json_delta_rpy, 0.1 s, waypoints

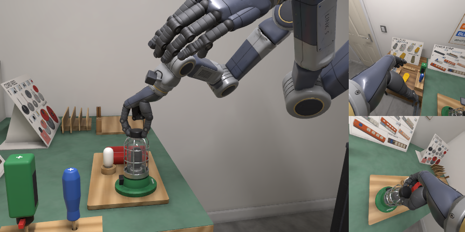R 531 -217 187, -1 -1 -100, 80 -60 0, 31, tips 16 24 124, 24 70 125, 5 71 124, -10 40 63, -21 40 56. L 500 107 423, 42 -47 -78, -80 -59 -7, 96, tips 15 12 123, 21 -106 124, 4 -106 125, -13 -107 122, -28 -104 102. Base. Camera 623 548 423, -25 -94 -23, -97 24 5

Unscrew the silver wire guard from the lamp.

{"right": {"position": {"x": -0.4, "y": -1.2, "z": -1.7}, "rotation": {"roll": 0.4, "pitch": -0.3, "yaw": 25.5}, "grip": 0.17, "thumb": {"thumb_x": 3.2, "thumb_y": 35.9, "thumb_z": -14.9}, "index": {"index_x": -2.5, "index_y": -19.7, "index_z": -5.9}, "middle": {"middle_x": 0.1, "middle_y": -18.1, "middle_z": -6.9}, "ring": {"ring_x": 0.0, "ring_y": 0.0, "ring_z": -3.0}, "little": {"little_x": 0.0, "little_y": 0.0, "little_z": -2.0}}, "left": {"position": {"x": 0.4, "y": -0.7, "z": -0.2}}, "base": {"forward": 0.0, "left": -0.1, "turn_left": 0.0}}
